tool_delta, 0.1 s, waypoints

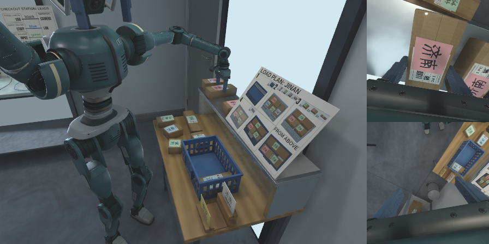R -164 54 492, 0 100 0, 51 0 86, 110. L 234 514 1196, 0 100 0, -31 0 95, 80. Base. Camera 775, 0 54 84, 100 0 0

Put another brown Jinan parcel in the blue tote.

R500500501 L505496478500500501486 B500500499
